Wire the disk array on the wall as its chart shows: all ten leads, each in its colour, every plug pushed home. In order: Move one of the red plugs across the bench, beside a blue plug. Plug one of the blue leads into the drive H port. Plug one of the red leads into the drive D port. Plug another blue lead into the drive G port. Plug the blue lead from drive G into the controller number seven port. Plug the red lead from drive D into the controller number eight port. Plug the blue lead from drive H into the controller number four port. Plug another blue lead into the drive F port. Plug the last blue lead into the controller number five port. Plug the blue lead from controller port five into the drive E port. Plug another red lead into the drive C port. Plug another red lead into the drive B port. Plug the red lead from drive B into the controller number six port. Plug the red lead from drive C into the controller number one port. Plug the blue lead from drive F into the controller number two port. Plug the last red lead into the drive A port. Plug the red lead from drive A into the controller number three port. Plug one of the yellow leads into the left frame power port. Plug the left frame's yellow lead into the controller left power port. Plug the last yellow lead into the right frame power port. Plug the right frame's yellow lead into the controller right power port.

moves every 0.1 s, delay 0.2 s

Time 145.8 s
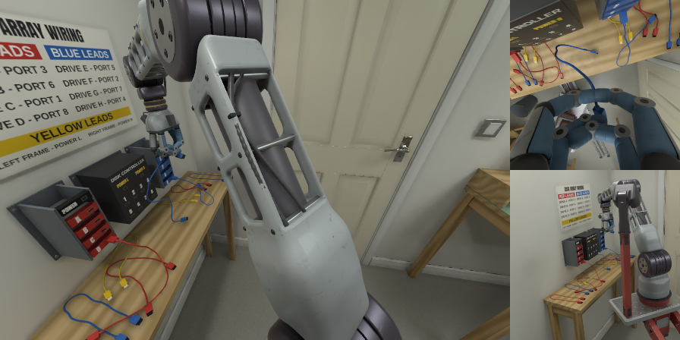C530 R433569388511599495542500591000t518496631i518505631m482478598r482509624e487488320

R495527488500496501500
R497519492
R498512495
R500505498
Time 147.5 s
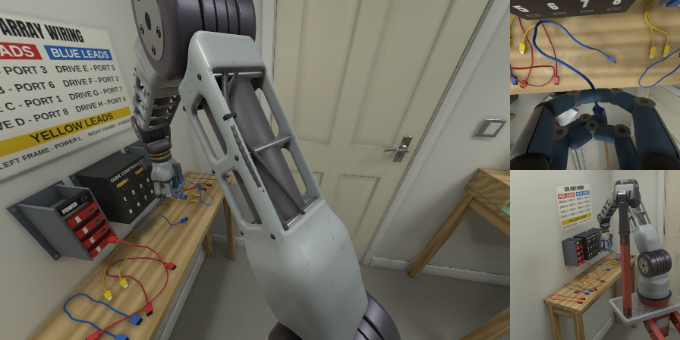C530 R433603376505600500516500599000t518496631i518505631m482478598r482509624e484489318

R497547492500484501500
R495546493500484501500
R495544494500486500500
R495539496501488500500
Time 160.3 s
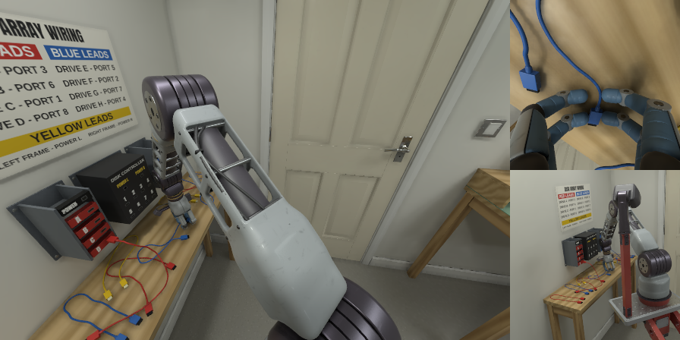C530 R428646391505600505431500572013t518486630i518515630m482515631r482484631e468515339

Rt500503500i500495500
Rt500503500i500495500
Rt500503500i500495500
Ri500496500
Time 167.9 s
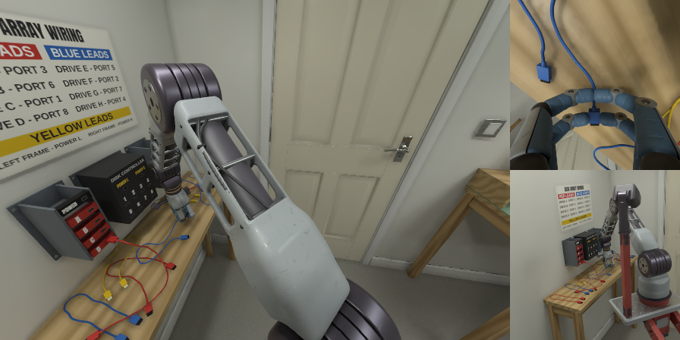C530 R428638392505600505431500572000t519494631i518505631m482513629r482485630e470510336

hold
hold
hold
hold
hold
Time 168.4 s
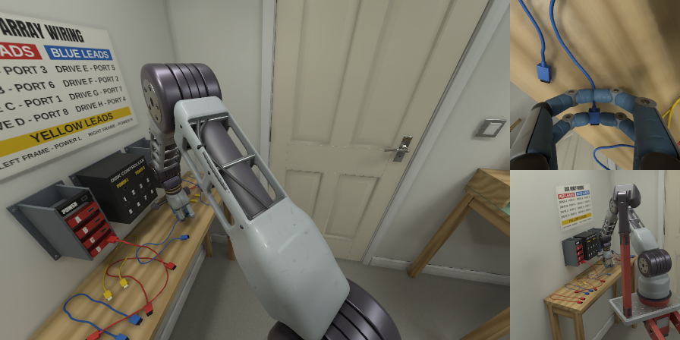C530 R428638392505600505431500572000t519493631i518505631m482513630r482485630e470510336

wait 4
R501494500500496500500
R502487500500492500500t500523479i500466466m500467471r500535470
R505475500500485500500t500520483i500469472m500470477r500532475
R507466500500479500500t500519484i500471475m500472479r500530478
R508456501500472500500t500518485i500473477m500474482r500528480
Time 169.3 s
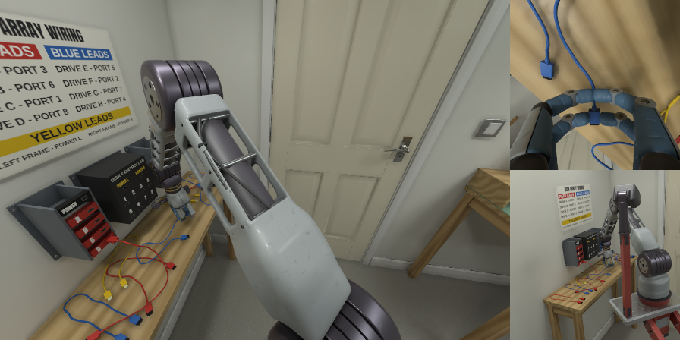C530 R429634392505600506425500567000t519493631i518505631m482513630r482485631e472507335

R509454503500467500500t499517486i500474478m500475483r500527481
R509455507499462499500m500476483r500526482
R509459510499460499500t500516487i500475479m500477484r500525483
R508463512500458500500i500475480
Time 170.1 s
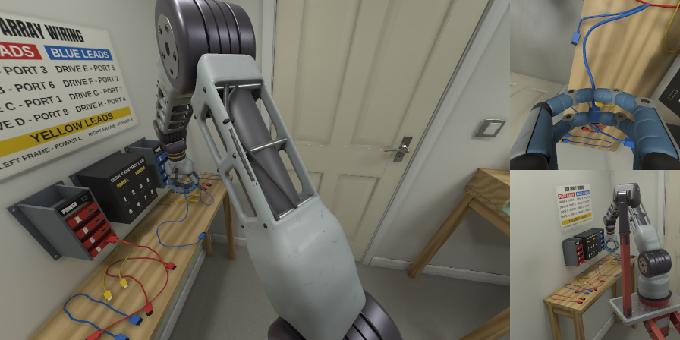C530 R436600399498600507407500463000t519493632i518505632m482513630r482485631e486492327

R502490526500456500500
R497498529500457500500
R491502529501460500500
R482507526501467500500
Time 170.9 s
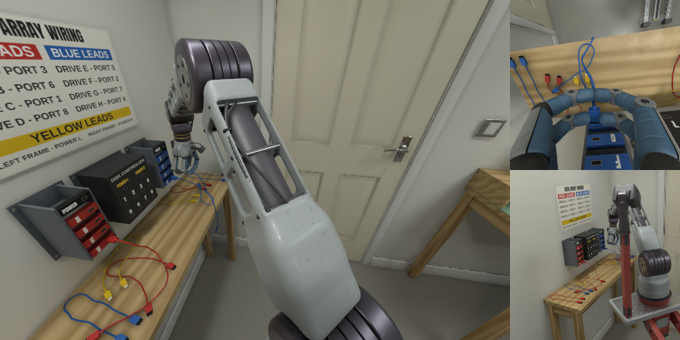C530 R429598417493600502479501402000t519493632i518505632m482513630r482485631e482506341

R489503502
R495501501
Rm500478486
hold
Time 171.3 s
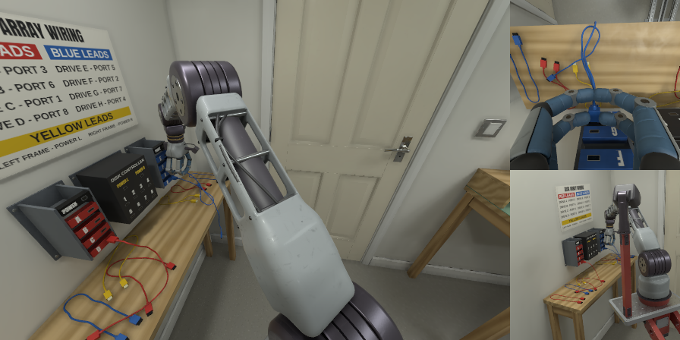C530 R423600419492600502483501401000t519493632i518505632m482513630r482485631e478510343

hold
hold
Rm500478485
hold
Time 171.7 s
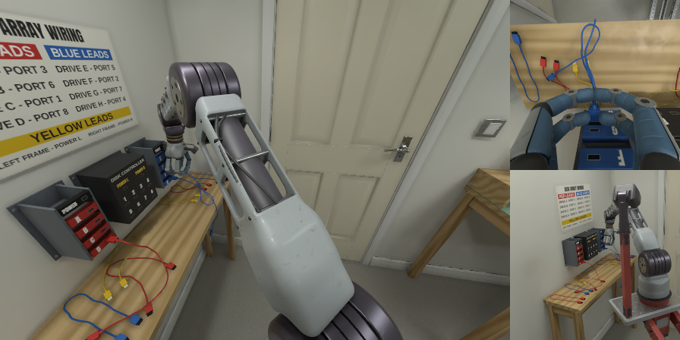C530 R422599419492600503483501401000t519493632i518505632m482512630r482485631e479510343

hold
hold
hold
hold
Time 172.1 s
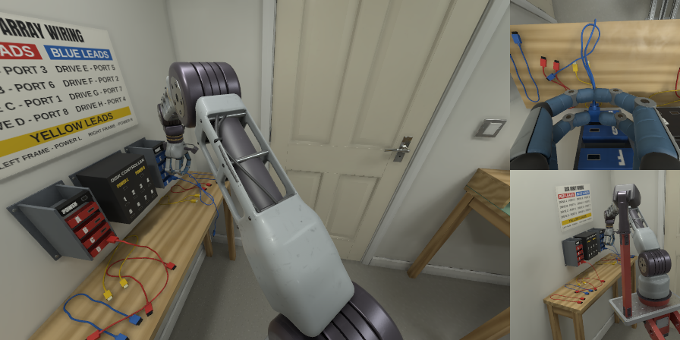C530 R422599419492600503483501401000t519493632i518505632m482512630r482485631e479510343

hold
hold
hold
hold
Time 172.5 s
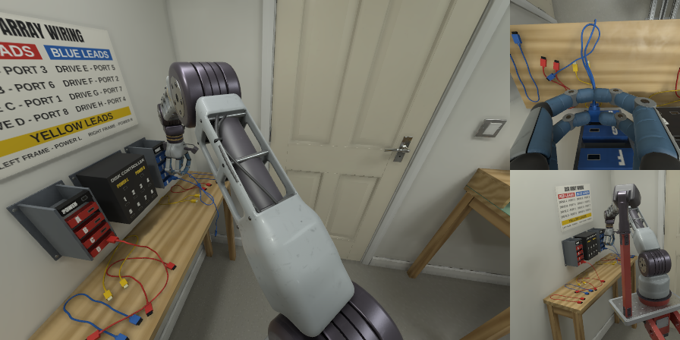C530 R422599419492600503483501401000t519493632i518505632m482512630r482485631e479510342

hold
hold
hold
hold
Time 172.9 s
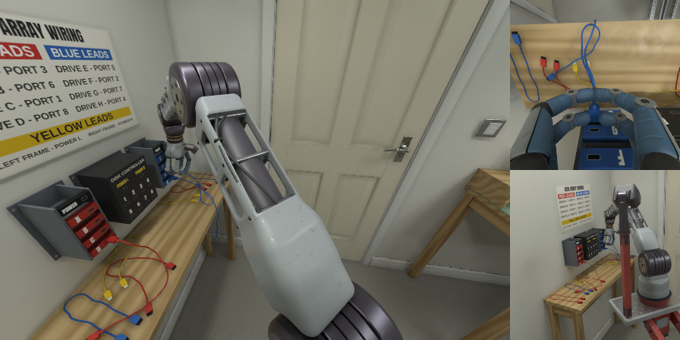C530 R422599419492600503483501401000t519493632i518505632m482512630r482485631e479510342

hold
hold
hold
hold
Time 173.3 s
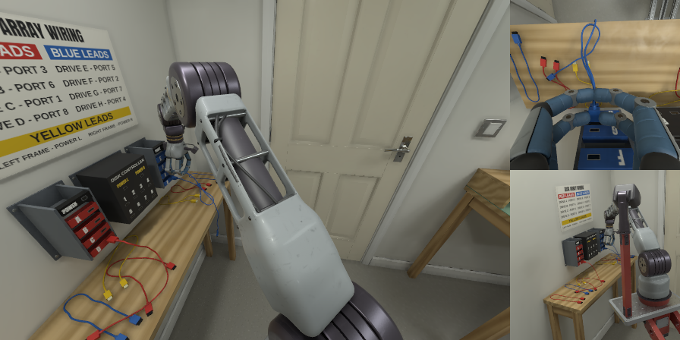C530 R422599419492600503483501401000t519493632i518505632m482512630r482485631e479510343

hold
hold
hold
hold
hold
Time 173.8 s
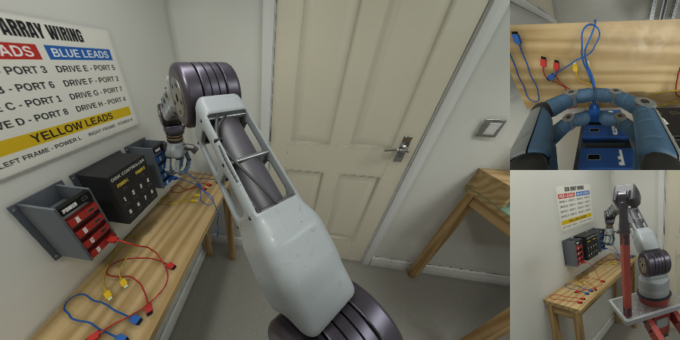C530 R422599419492600503483501401000t519493632i518505632m482512630r482485631e479510342

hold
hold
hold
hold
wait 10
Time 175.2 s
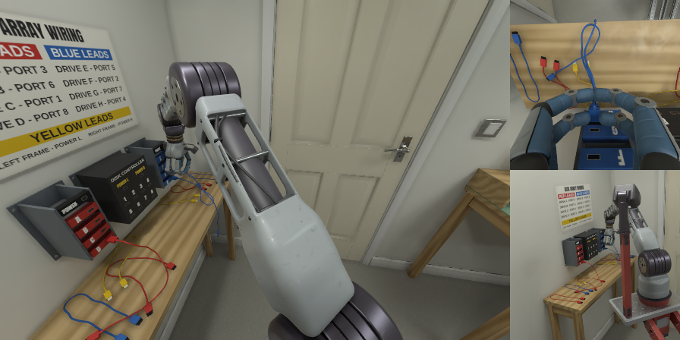C530 R422599419492600503483501401000t519493632i518505632m482512630r482485631e479510343

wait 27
R499500500501500501500
R497499501502500503500
R495498501503501504500
R495499501502501503500
R495500500
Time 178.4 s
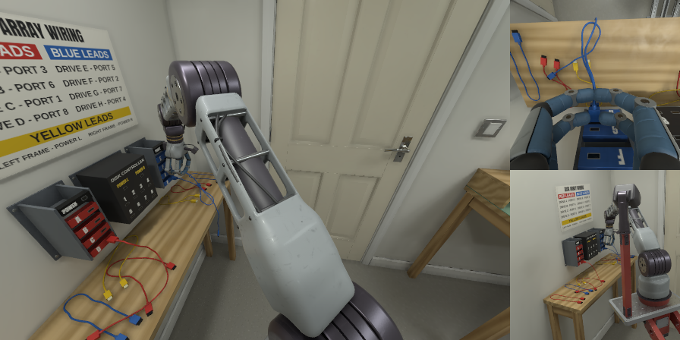C530 R422599420489599505483503402000t519493632i518505632m482512630r482485631e479509342

R496500501
R496500501
R497500501
R496501501
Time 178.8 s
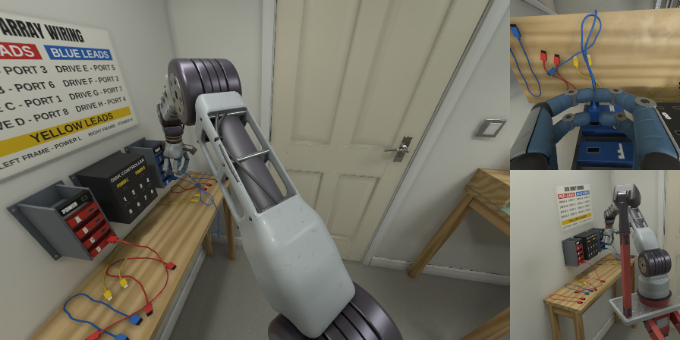C530 R420599420488599506482504402000t519493632i518505632m482512630r482485631e479509342

R496500501
R495500501
R494500501
R493500501
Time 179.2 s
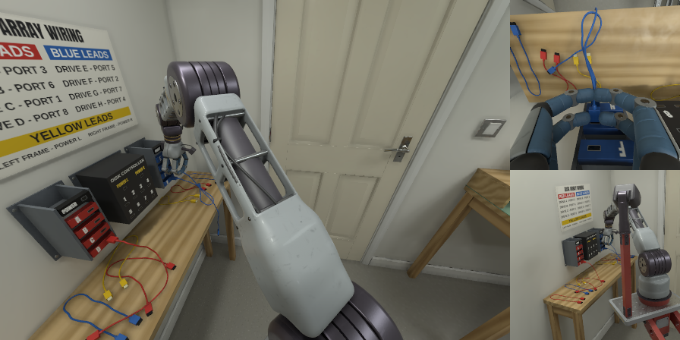C530 R419599420488599506482504402000t519493632i518505632m482513630r482485631e478510342

R492500501
R492500501
hold
hold
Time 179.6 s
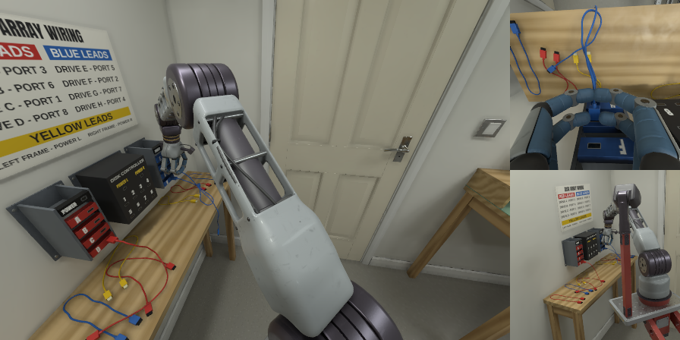C530 R417599420488599506482504402000t519493632i518505632m482513630r482485631e477511342

hold
R499501500
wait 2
R500500500
hold
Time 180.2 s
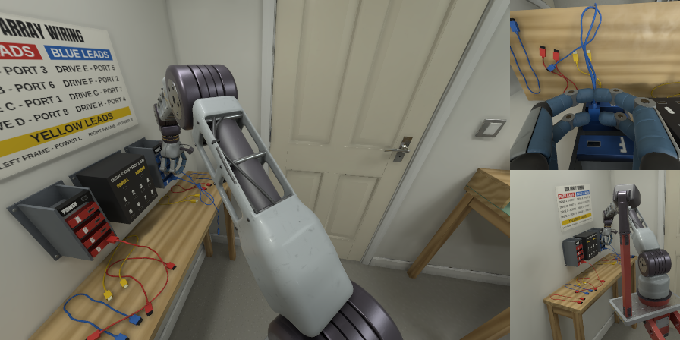C530 R417599421488599506482504402000t519493632i518505632m482513630r482485631e477511342

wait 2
Ri500477482m500479486r500523485
Rt500509491i500486488m500485490r500517489
Rt500497497i500502496m500497497r500505496
Rt500490499i500512499m500505500r500498499
Rt500489499i500514499m500506500r500496499
Rt500492501i500511501m500506501
Rt500498500m500503500
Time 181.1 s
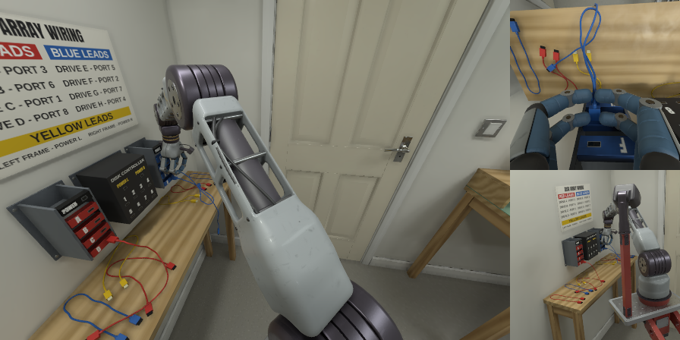C530 R417599421488599506482504402013t519484630i518514630m482516630r482484630e477511342

Ri500501500
Rr500501500
Rm500499500r500501500
R501498499
R502495499
R503492499
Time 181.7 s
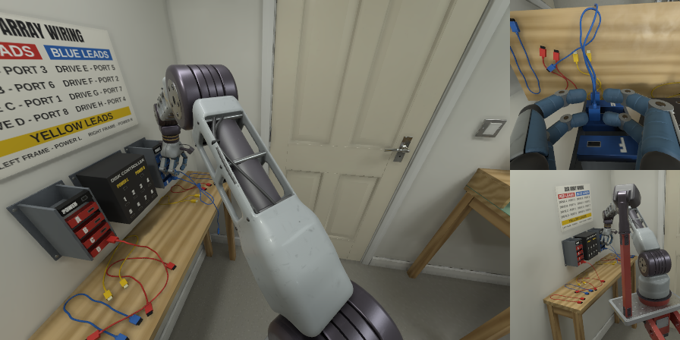C530 R417599420488599506482504402020t519482630i518518630m482518630r482482630e477511342

R504490500
R504489499
R504491499
R504495499
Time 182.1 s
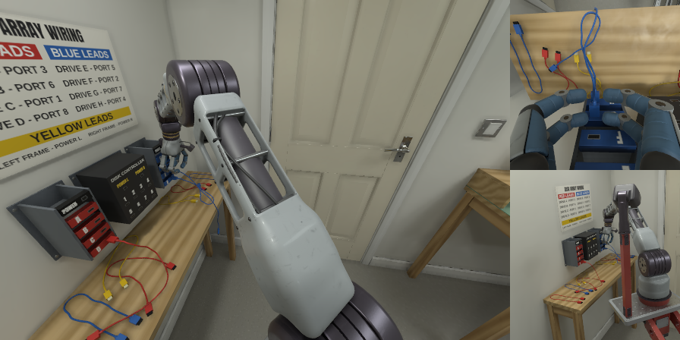C530 R418595420488599506482504402020t519482630i518518630m482518630r482482630e478509341

hold
R500499500
hold
hold
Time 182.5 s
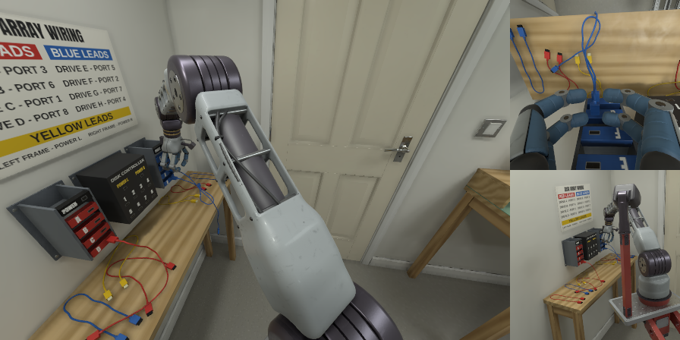C530 R419593420488599506482504402020t519482630i518518630m482518630r482482630e479508341

R501500500t500499500m500501500r500499500
R506498499499502499500t500497500i500503500m500504500r500496500
R513494497499504498500
R525489494498509496500
R536486492497513494500
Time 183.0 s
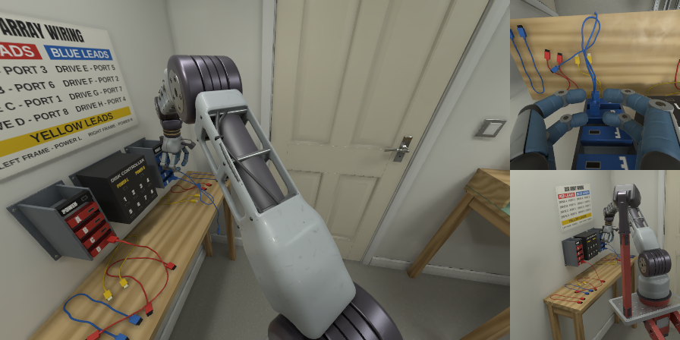C530 R421593420489599505480503402023t519480630i518519630m482520630r482480630e480506340

R544487490495519492500
R547490489494525491500
R546498489492531489500
R543506490491535489500
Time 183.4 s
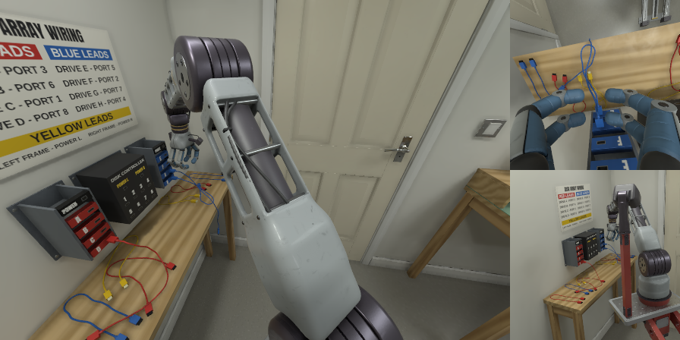C530 R436588416498600502460501408026t519479630i518521630m482521630r482479630e487500337

R540514492489539489500
R538516492488541490500
R537518494486541492500
R536518495486541494500
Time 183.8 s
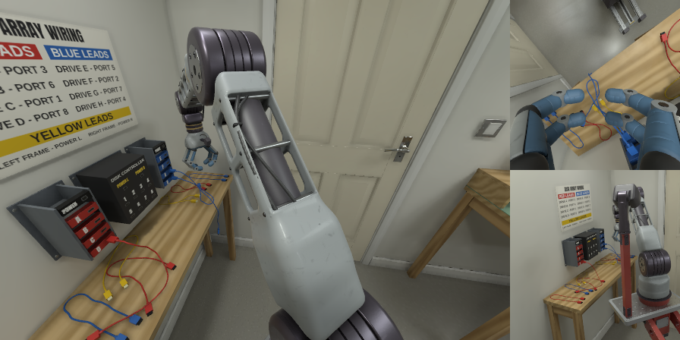C530 R454590411510599486420499441026t519479630i518521630m482521630r482479630e491501341

R534522497484541496500
R530526498482540498500
R525534500480539501500
R519541501479538504500
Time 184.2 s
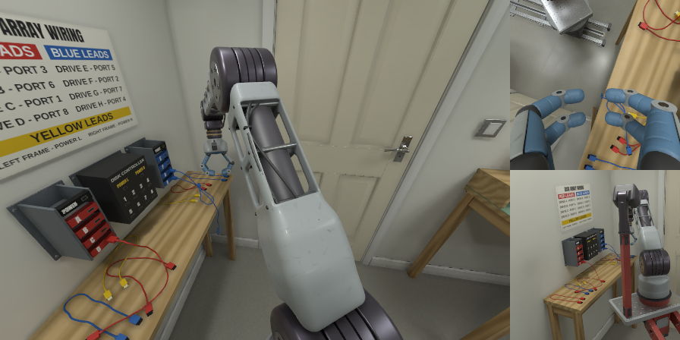C530 R468598408501592461400499496026t519479630i518521630m482521630r482478630e499508351

R516547503479537507500
R514550504479536510500
R514552504481536514500
R513553504483536516500
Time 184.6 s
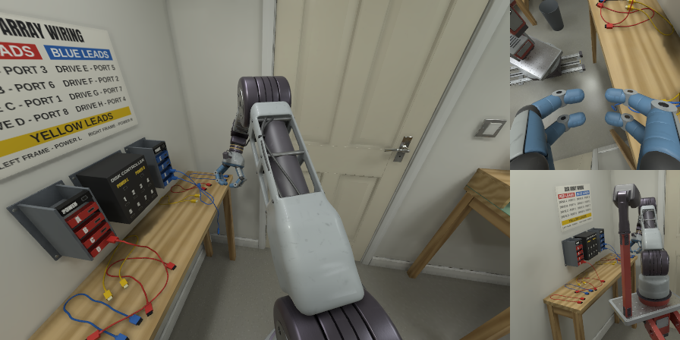C530 R475615409469576444412500548026t519479630i518521630m482522630r482478630e511523365

R512554504485533517500
R510556504487529517500
R507559504490524518500
R503560504492520518500
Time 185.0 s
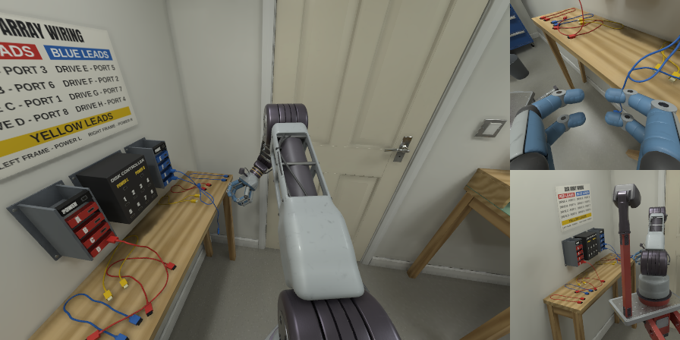C530 R479637410428551452445500583026t519479630i518521630m482522630r482478630e526540374

R501562504494518518500
R500561503495517518500
R497561503496516517500
R493560503497514515500
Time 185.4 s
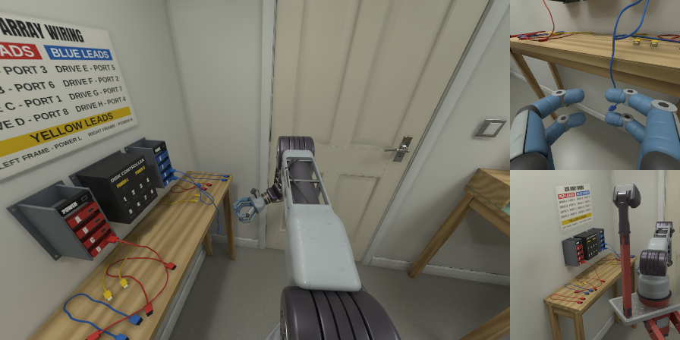C530 R480660413408525471471500596026t519479630i518521630m482522630r482478630e534569380

R488553502499511513500
R484545501500508510500
R485531501500505506500
R489519501500502504500
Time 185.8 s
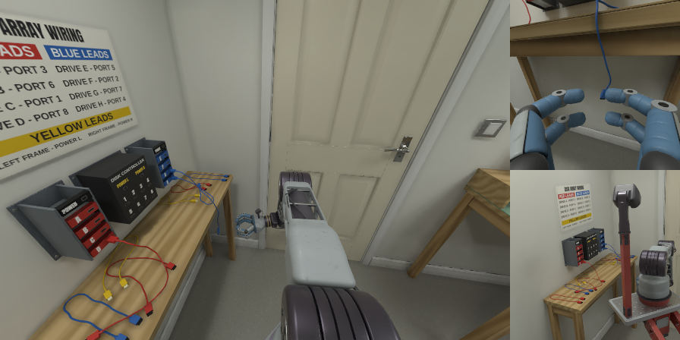C530 R477683414401505488488500599026t519479630i518521630m482522630r482478630e534599377

R494508501
hold
hold
hold
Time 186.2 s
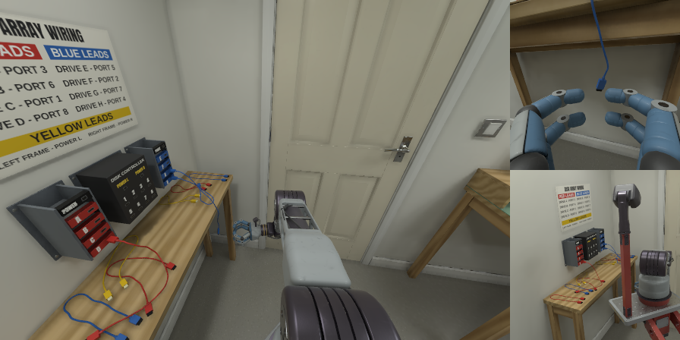C530 R473690415400499490490500600026t519479630i518521630m482522630r482478630e532607375

hold
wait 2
R496499502498499500500
R491498504495498500500
R484496508491495501500
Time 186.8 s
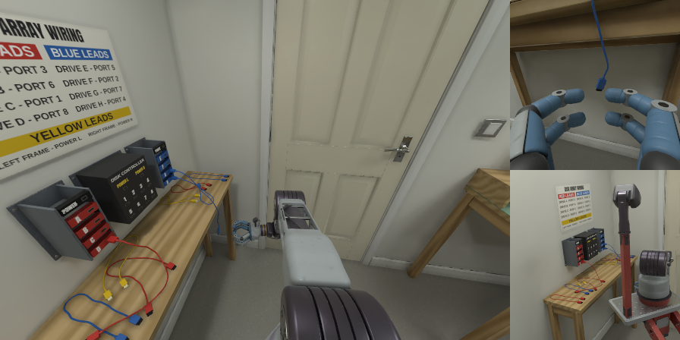C530 R472689415400499490490501600026t519479630i518521630m482522630r482478630e532607375

R478494510488494502500
R474493509486493502500
R474492506486494502500
R477492502488495502500
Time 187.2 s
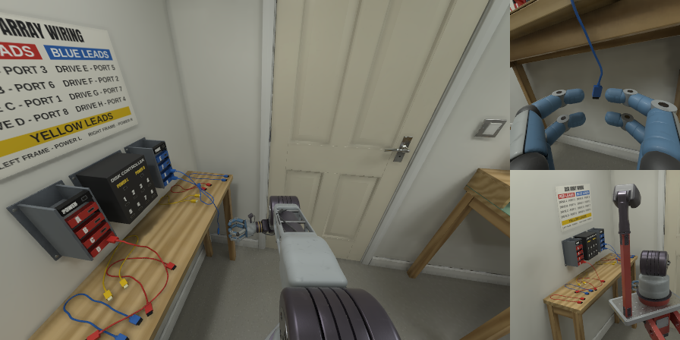C530 R464687418402496482482516597026t519479630i518521630m482522630r482478630e526614373

R480492499491497502500
R484494498495499501500
R488496498498500501500
R492498498
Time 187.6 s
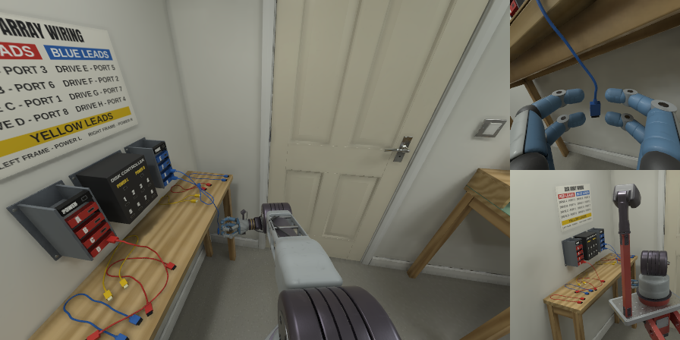C530 R456684418403491478476528593026t519479630i518521630m482522630r482478630e520617371

R494499498
R497499500500500500500
hold
hold
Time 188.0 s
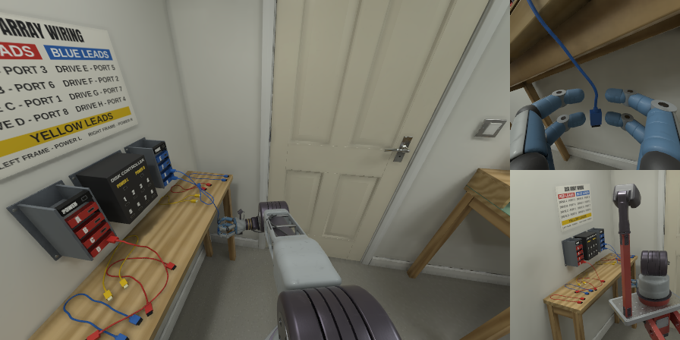C530 R453683418403490478476529593026t519479630i518521630m482522630r482478630e518616371

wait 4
R501500500
hold
R501500501
hold
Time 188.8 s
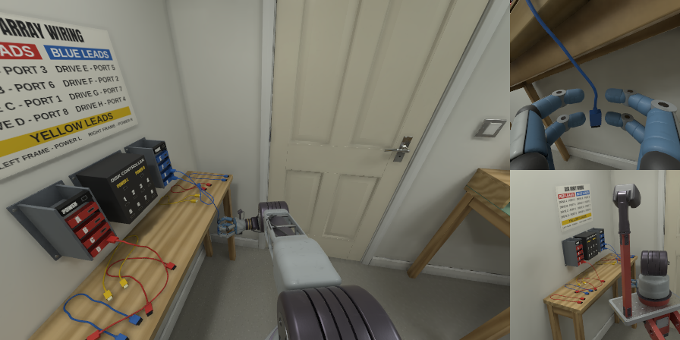C530 R453683418403490478476529593026t519479630i518521630m482522630r482478630e518617371

hold
hold
Rt500505500i500497500m500497500r500503500
Rt500507500i500495500m500495500r500505500
hold
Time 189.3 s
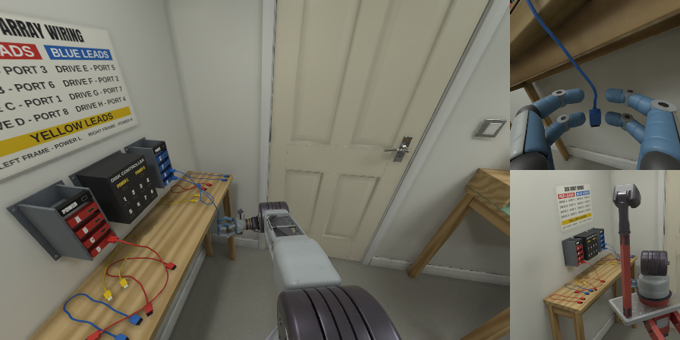C530 R453683418403490478476529593026t519479630i518521630m482521630r482479630e518617371

Ri500495500m500495500r500505500
Ri500495500m500495500r500505500
Rt500502500i500495500m500495500r500505500
Rt500502500i500495500m500495500r500505500
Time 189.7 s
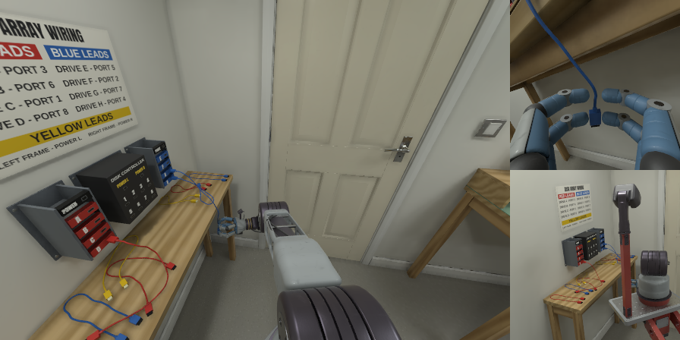C530 R453683418403490478476529593013t519486630i518515630m482516630r482484630e518617371

Rt500503500i500495500m500500499r500500499
Rt500503500i500495500m500500499r500500499
Rt500504500i500495500
Rt500504500i500495500
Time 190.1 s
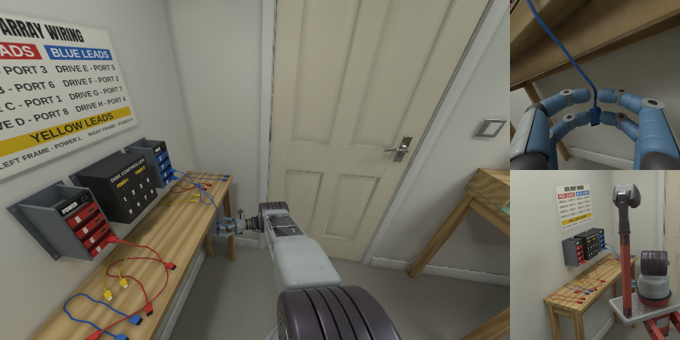C530 R453683418403490478476529593005t519489631i518509630m482514631r482486631e518617371

Rt500504500i500495500
Rt500504500i500495500
Rt500504500i500494500
Rt500505499i500495499
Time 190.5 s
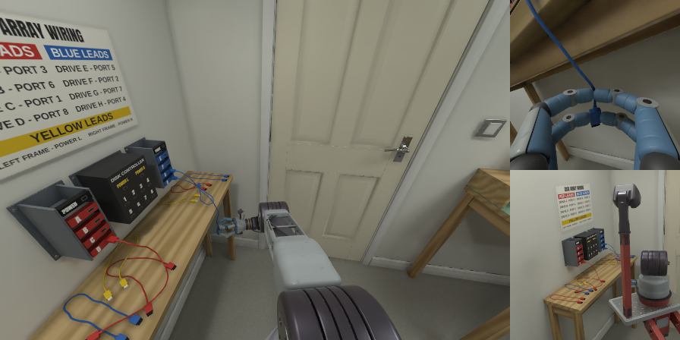C530 R453683418403490478476529593000t519492631i518505631m482514631r482486631e518617371

Rt500506498
Rt500506498
Rt500504496i500493495m500496498r500504498
Rt499511491i500481487m500485492r500515492
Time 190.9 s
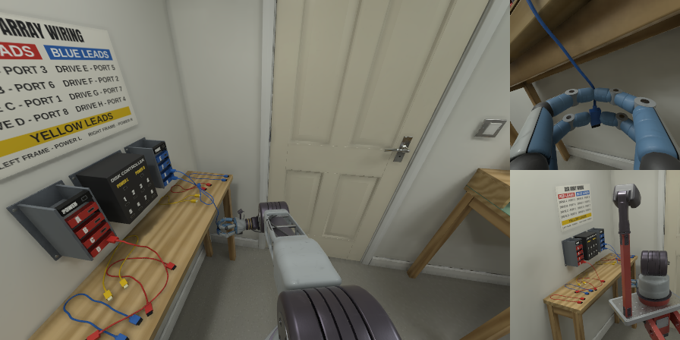C530 R453683418403490478476529593000t519494633i518505633m482514631r482486631e518617371

Rt499519484i500471475m500474482r500526482
Rt500524478i500466464m500467472r500533472
Ri500466465
Rt500523479i500466466
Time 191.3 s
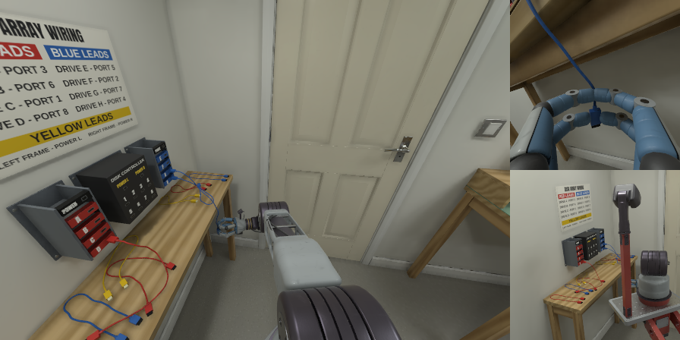C530 R453683418403490478476529593000t518495631i518504632m482514631r482486631e518617371

Rt500520481i500468469m500468475r500531475
Rt500517485i500472475m500472480r500527480
R502499499t500513488i500477481m500477485r500523485
R505498498502502499500t500509491i500483486m500482489r500518489
R512494496504504498500t500505495i500489492m500488494r500512494
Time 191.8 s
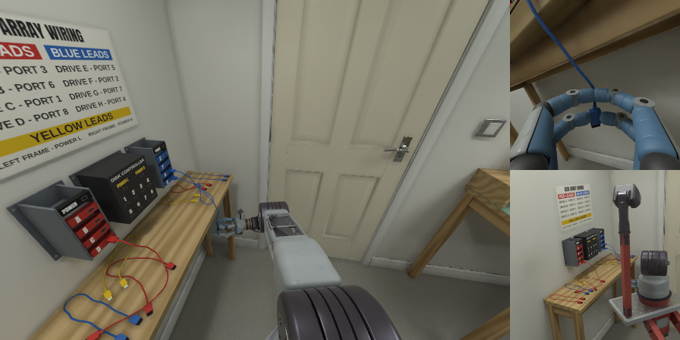C530 R453683418403490478476529593000t519495631i518504631m482514631r482486631e518617371

R520489492507506496500t500501498i500497497m500495497r500506497
R524483488510508493500t500499499i500499498m500496498r500504498
R525476485511509490500
R522469483510509486500m500496498
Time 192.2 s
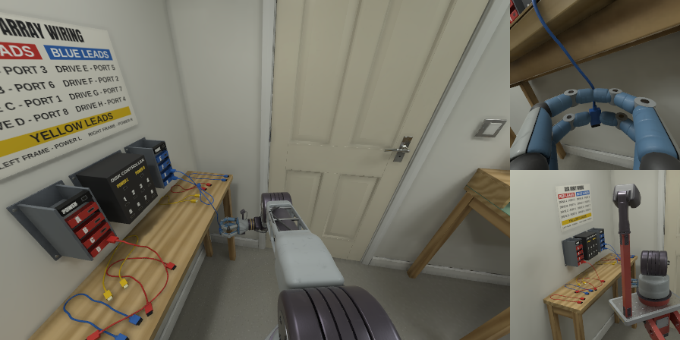C530 R459680416401495484484523596000t519493630i518504631m482514631r482486631e523599377

R517462482509508482500
R511457481507508478500
R508455481506508476500
R506455481504508476500
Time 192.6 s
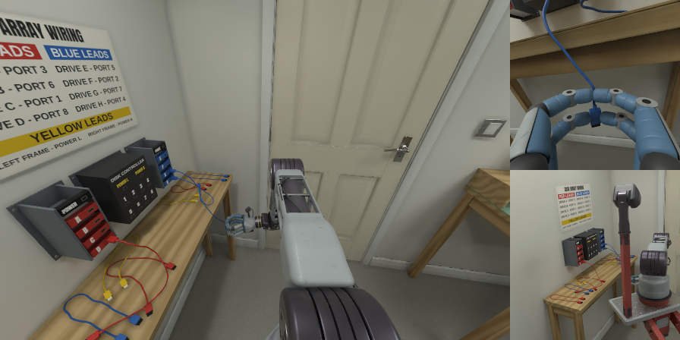C530 R467668409402517499501511599000t519491630i518505630m482514631r482486631e528562379

R504456482503509475500
R499458481501511475500
R492460480498512474500
R485465479495513474500
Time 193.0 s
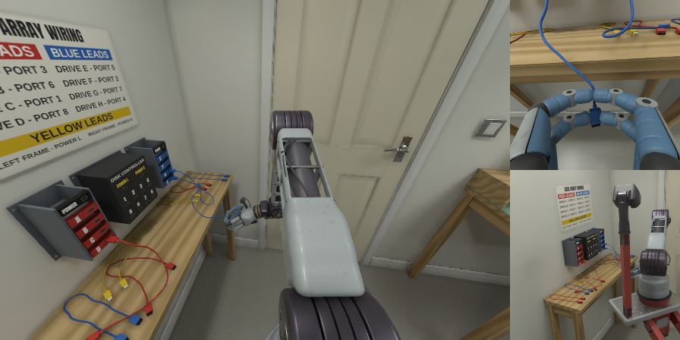C530 R470648401417553516519502598000t519491630i518505630m482514631r482486631e522524367

R480467479493513474500
R478472480492513476500
R480476484492512480500
R484481488493510484500
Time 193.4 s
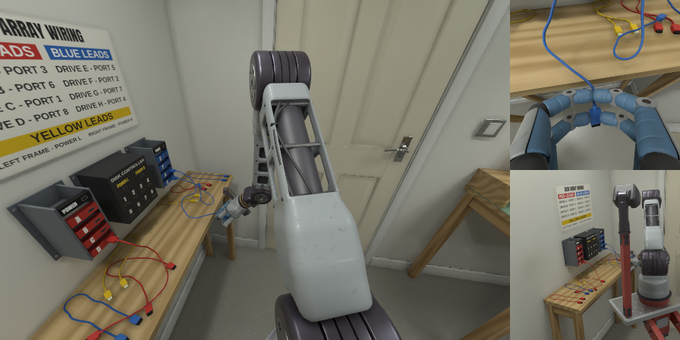C530 R464637394441578522535500594000t519491630i518505630m482514631r482486631e507498344

R488485491494508488500
R490488493495506490500
R489492494496506492500
R488494494496506492500
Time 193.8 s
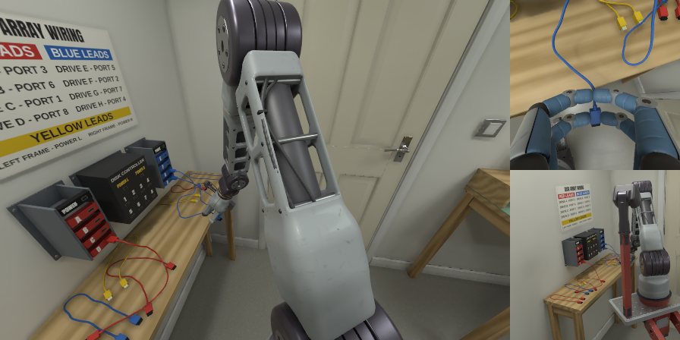C530 R459630388461590521548500588000t519491630i518505630m482514631r482487631e500490332

R486498494496506493500
R483502496496507493500
R480506496496508493500
R476508496496509492500
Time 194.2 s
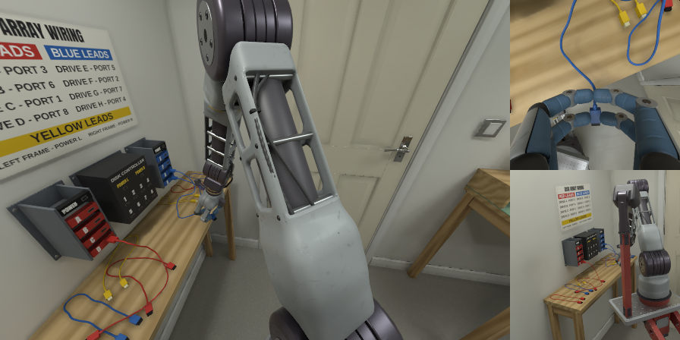C530 R454628386473595518555499584000t519491630i518505630m482514631r482486631e495490329

R474510495496510491500
R472513496496511491500
R471517497497511491500
R474520497497510492500
